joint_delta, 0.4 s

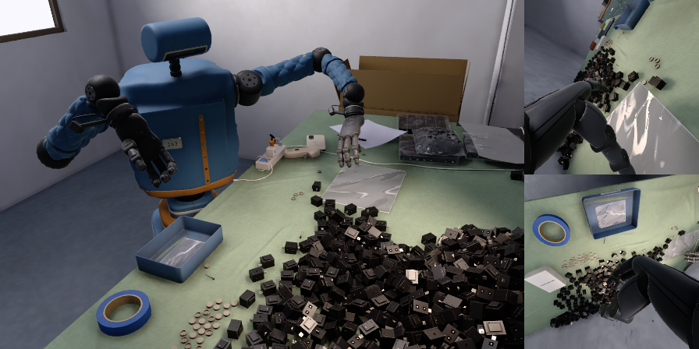R joints 96 26 -45 83 -114 85 59, 740 -151 1052, 95 13 -27, -30 52 -80, 40, tips 17 19 124, 26 75 125, 6 75 124, -15 75 121. L joints 60 107 -56 114 117 -36 -53, 478 487 855, 28 15 -95, -69 72 -9, 96, tips 16 30 113, 31 -122 113, 6 -123 114, -20 -123 111. Torso joints 194. Camera 1553 -164 1420, -85 27 -44, 32 94 -5

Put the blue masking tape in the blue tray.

R465503527438510480592499t500501500i500500500m500500500r500500500 L509503441453546501402500t500500500i500500500m500500499r500500500
